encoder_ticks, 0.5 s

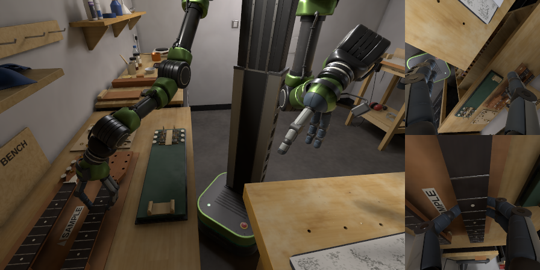R joints -9 33 52 -32 -52 -101, 754 -131 46, 26 22 -94, -64 77 0, 39, tips 0 -27 144, 12 29 146, -12 29 146. L joints 32 -4 141 40 -92 149, 441 324 273, 27 -9 -96, 91 -31 29, 126, tips 0 75 145, 12 -74 147, -12 -74 147. Torso joints 756. Base. Camera 880 360 557, -67 -49 -56, -58 81 -2
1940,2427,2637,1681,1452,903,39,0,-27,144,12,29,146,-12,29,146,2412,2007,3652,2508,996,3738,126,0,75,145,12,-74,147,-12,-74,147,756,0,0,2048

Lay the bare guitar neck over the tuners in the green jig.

1939,2400,2777,1718,1355,835,24,0,6,128,12,0,136,-12,-1,136,2413,2006,3653,2509,996,3737,126,0,75,145,12,-74,147,-12,-74,147,756,0,0,2048
